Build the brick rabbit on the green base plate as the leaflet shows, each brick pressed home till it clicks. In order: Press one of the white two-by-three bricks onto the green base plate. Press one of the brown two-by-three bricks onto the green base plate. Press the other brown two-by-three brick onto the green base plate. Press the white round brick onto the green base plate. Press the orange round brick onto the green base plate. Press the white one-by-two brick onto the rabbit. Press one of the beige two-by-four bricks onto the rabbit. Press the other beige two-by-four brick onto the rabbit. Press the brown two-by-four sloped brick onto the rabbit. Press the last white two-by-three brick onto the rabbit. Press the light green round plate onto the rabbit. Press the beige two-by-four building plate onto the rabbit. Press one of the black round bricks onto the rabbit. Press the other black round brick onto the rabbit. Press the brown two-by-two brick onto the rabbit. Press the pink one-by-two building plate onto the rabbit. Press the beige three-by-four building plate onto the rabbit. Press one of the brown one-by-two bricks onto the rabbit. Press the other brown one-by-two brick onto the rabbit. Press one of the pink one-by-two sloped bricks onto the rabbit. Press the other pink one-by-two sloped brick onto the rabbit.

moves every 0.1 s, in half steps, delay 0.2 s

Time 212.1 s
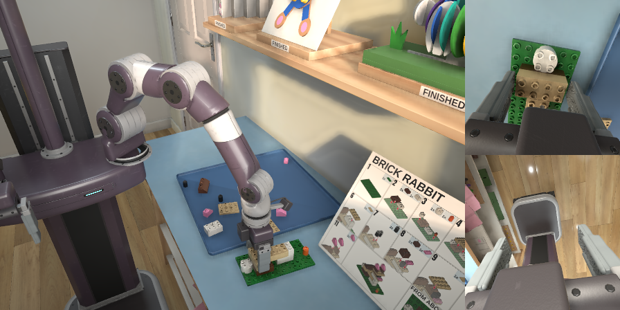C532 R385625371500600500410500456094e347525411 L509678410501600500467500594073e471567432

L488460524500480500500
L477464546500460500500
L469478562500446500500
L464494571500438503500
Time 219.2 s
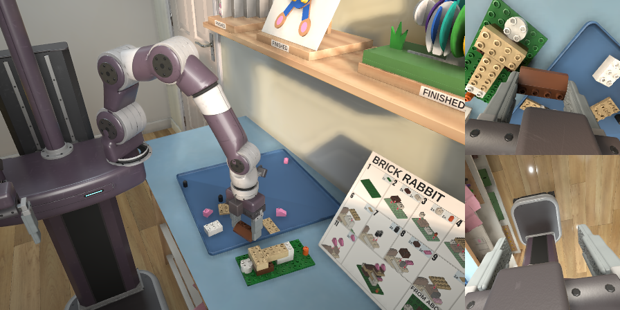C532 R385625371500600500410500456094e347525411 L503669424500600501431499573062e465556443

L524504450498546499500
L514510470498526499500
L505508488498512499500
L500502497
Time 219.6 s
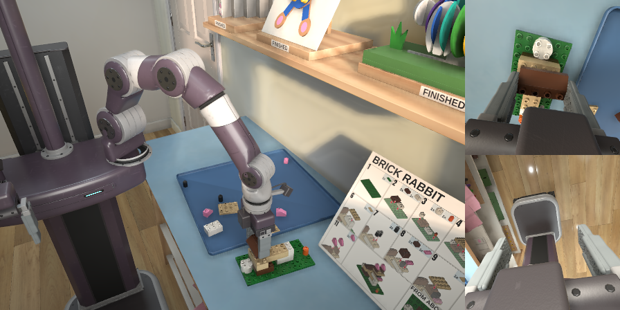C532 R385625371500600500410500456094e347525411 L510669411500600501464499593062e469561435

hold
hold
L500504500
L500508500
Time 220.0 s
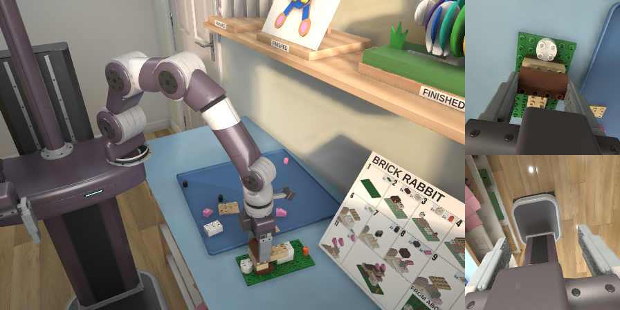C532 R385625371500600500410500456094e347525411 L510670410500600500467500595062e470562434

L499506502
hold
L497498500
hold
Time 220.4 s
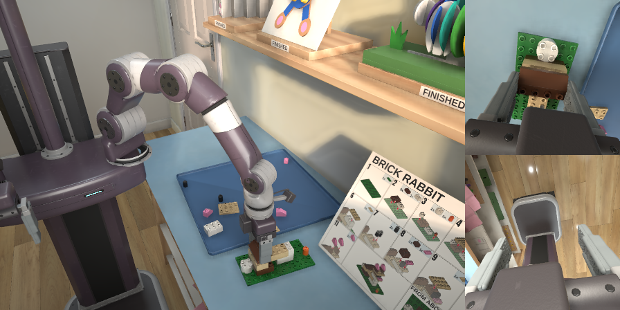C532 R385625371500600500410500456094e347525411 L510672410500600500467500595062e470563434

hold
L496506502
L494514501
L497518500
L499524502
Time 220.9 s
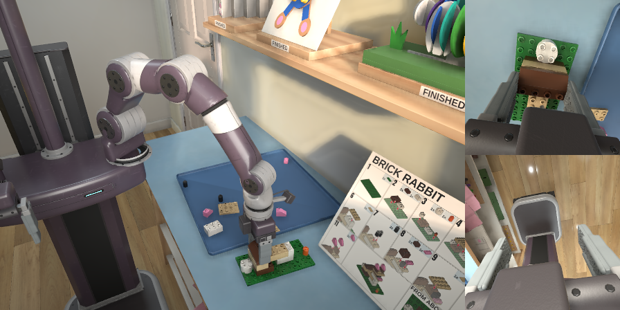C532 R385625371500600500410500456094e347525411 L510672410500600500467500595062e470564434

L499530502
L499532502
L499534502
hold
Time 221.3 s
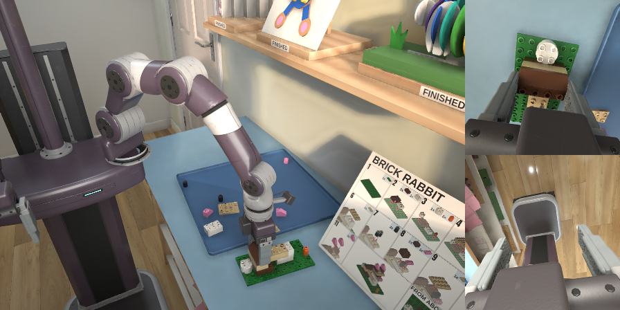C532 R384625371500600500410500456094e347525411 L510673410500600500468500595062e471565433

hold
L499516502
L497502500
L497498500
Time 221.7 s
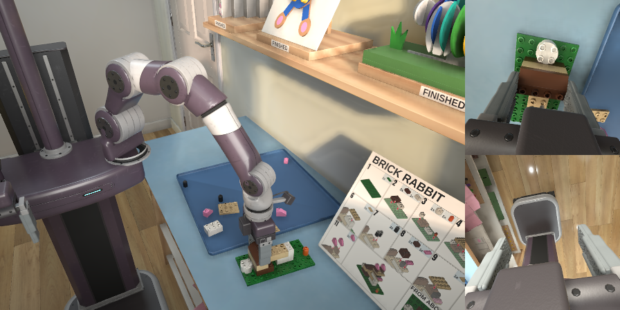C532 R384625371500600500410500456094e347525411 L510673410501600500467500595062e471565433

L497498500500500500511
hold
hold
L499498502
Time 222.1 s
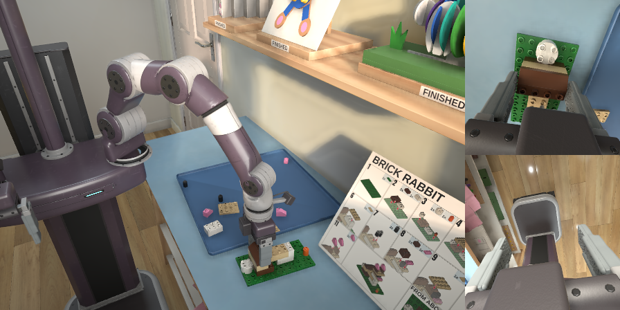C532 R385625371500600500410500456094e347525411 L510673410501600500467500595073e470564433

hold
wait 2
L497484500
L495466503
L482450519500498500500
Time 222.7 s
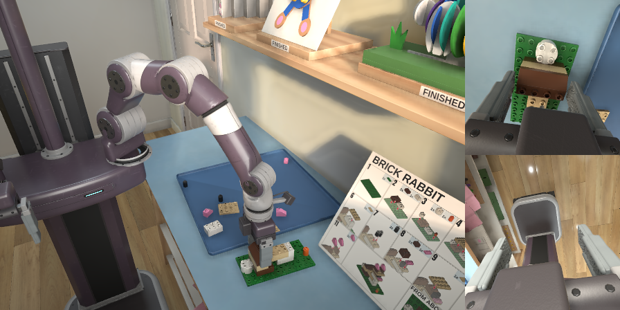C532 R385625371500600500410500456094e347525411 L510673410500600500467500595073e471564433

L465444536499494502500
L448452553499492502500
L436466567502490501500
L431488573502488501500
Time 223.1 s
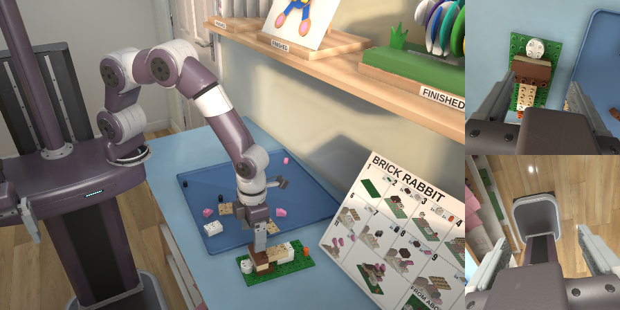C532 R385625371500600500410500456094e347525411 L505663415500600499465501594073e466556438

L430508572502488501472
L434530570502488501500
L436546567502488501500
L442552561502490501500
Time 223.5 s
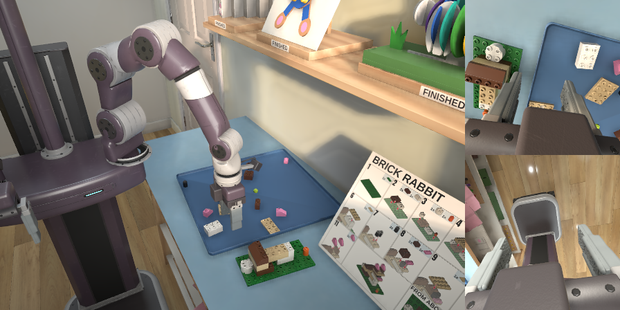C532 R385625371500600500410500456094e347525411 L491662430501600499457501590045e456548446

L448552553500490500500
L464542537
L478530520
L491516508502498501500
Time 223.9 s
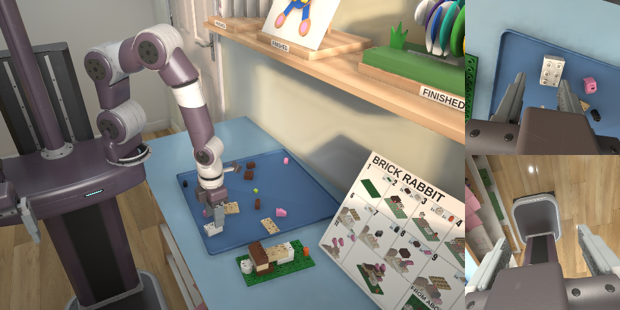C532 R385625371500600500410500456094e347525411 L479674442500600499450501587045e456551450

hold
hold
hold
L499508502
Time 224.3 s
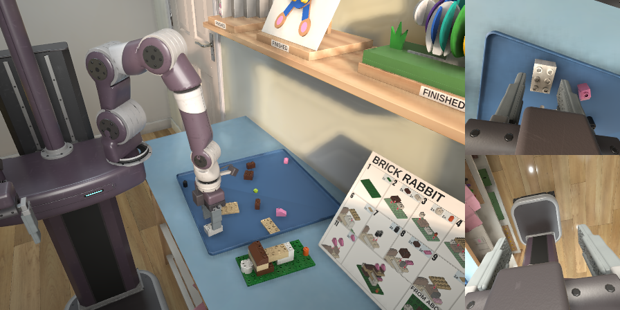C532 R385625371500600500410500456094e347525411 L477677443500600500449500586045e458553451

L499518502
L500526503
L502526501500500497500
L499520502
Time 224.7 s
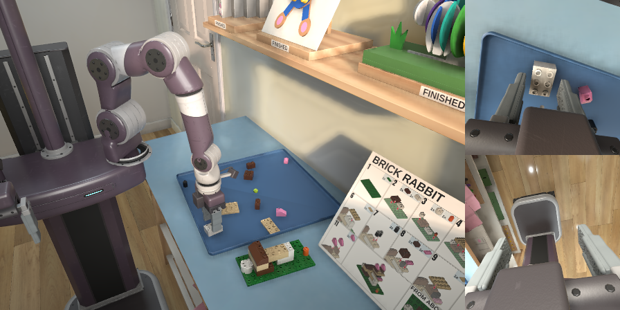C532 R385625371500600500410500456094e347525411 L477680444499600500449500586045e460555450

L497510500
hold
hold
L499498502500500500460
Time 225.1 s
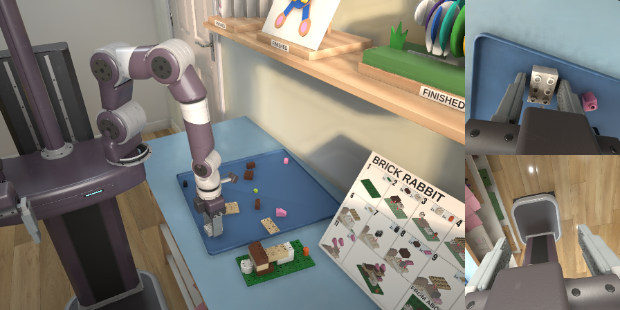C532 R385625371500600500410500456094e347525411 L478683444500600500449500586045e462559449

L499498502500500500460
L500498500500500500466
hold
hold
hold
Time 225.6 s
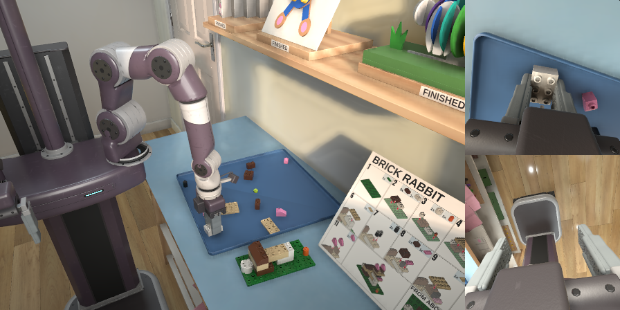C532 R385625371500600500410500456094e347525411 L478683444500600500449500586030e462559449

L497482500
L503462500
L527450496500504500500
L556448489500506500500
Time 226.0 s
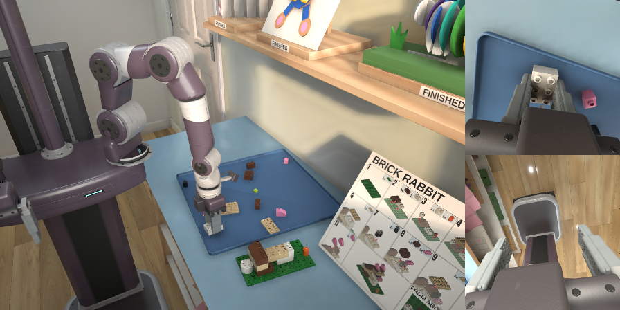C532 R385625371500600500410500456094e347525411 L478681444501600500449500586030e461558449

L582464483500508500500
L599482475500510500500
L603488466500510500500
L600488455501510498500
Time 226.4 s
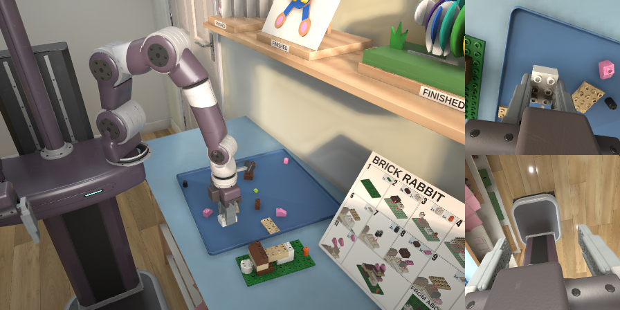C532 R385625371500600500410500456094e347525411 L492672441500600500454500589030e461552451

L590488442500512497500
L582488430498512499500
L572488422498510499500
L564492423500510497500
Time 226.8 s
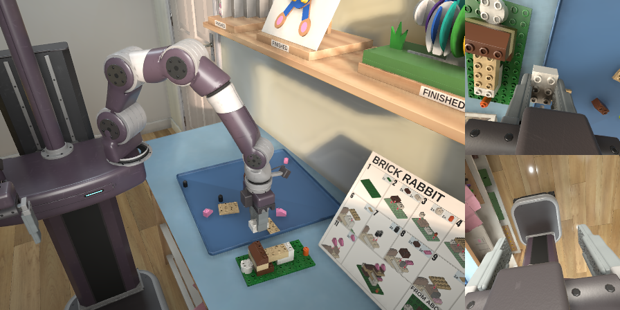C532 R385625371500600500410500456094e347525411 L513670430500600500461499592030e471558446

L543500442500508497500
L524508465497504497500
L509506486
hold
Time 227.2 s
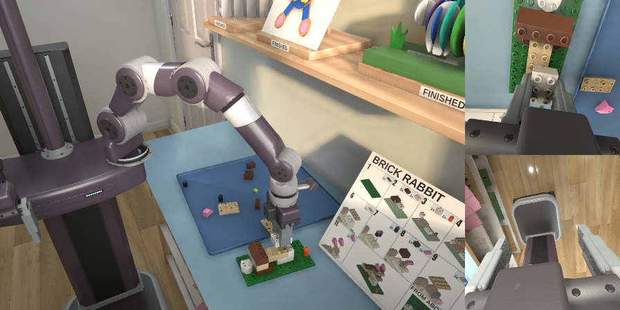C532 R385625371500600500410500456094e347525411 L526669416500600501467499595030e477567438

hold
hold
L498504499502500501500
L497508497
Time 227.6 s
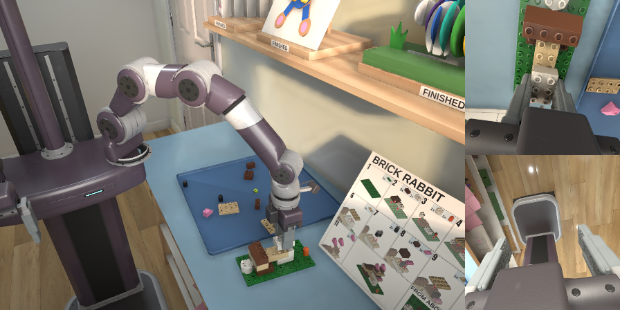C532 R385625371500600500410500456094e347525411 L526670416501600500468501595030e478568438

L497506497
hold
hold
hold
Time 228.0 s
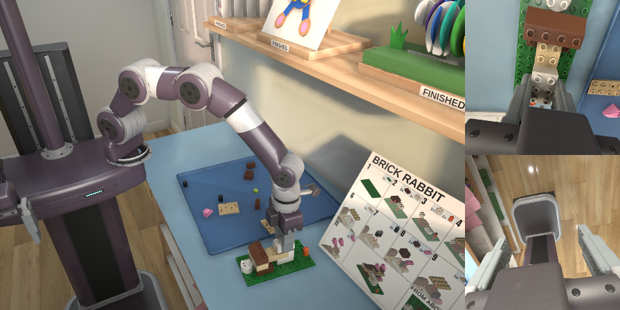C532 R385625371500600500410500456094e347525411 L526672415500600500468500595030e479569437

L497504503
L499510504
L499514502
L497520500
L497528500
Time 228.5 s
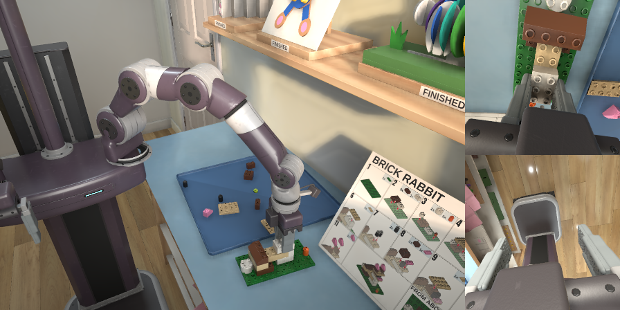C532 R385625371500600500410500456094e347525411 L526672415500600500468500595030e479570437

L497530500
L497532500
hold
hold
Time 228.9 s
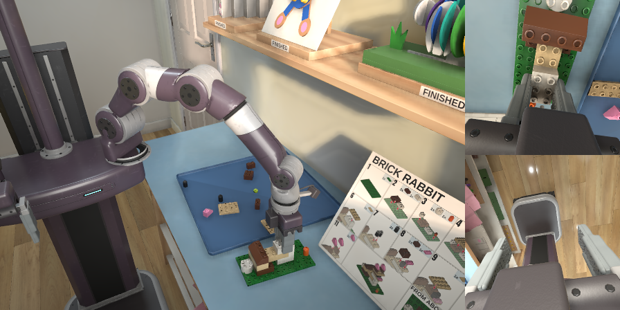C532 R384625371500600500410500456094e347525411 L527673415500600500468500595030e480571437

L497516500
L499502502
L497498500
L497498500500500500512
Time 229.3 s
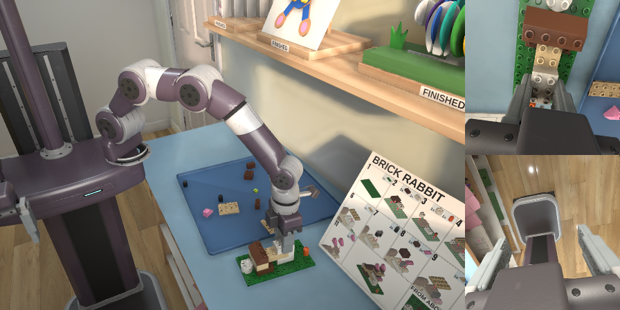C532 R384625371500600500410500456094e347525411 L527673415501600500468500595030e480571437

hold
hold
hold
hold
L499482502
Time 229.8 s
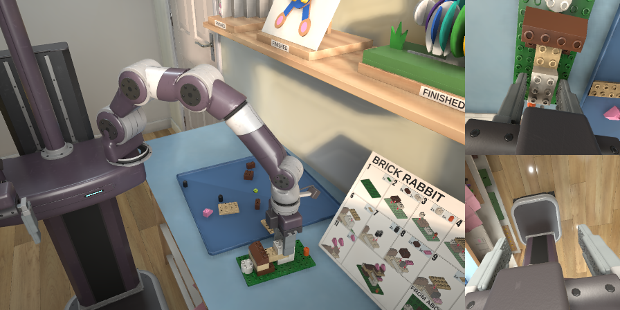C532 R385625371500600500410500456094e347525411 L527673415500600500468500595042e479570437

L498464506500498500500
L493452530500486500500
L488450558500472500500
L483458582500460500500
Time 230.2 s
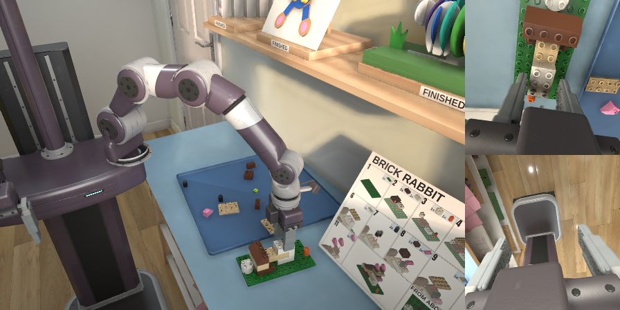C532 R385625371500600500410500456094e347525411 L526668416501600500466500594042e478568438

L478472599500452500500
L478482604502448501500
L477488606502446501488
L476496607502446501500
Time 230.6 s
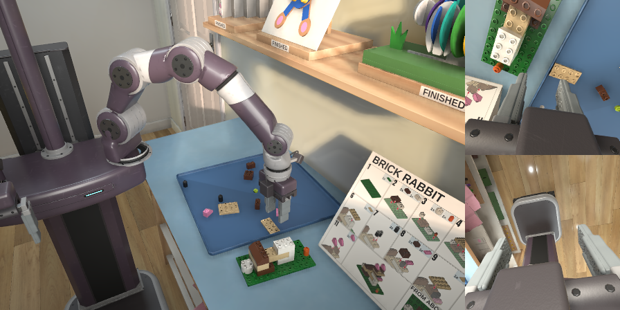C532 R385625371500600500410500456094e347525411 L523661435501600500438501579042e474558447

Re500498500 L476506607502446501500e488496555
L477518606502444501500
L479528603502446501500
L479536600502446501500
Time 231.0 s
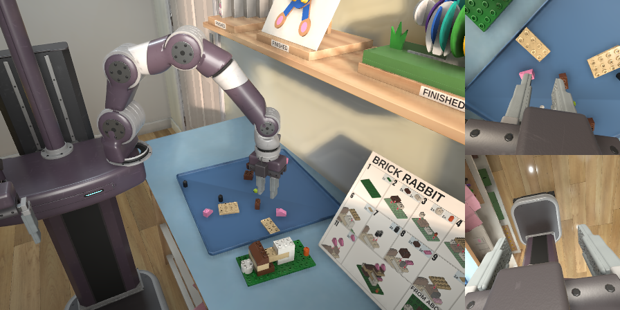C532 R385625371500600500410500456094e347525411 L518661457500600500412500548030e471554460

L479542597501448498500
L479542594501450498500
L481540586502454501500
L486534561502468501500
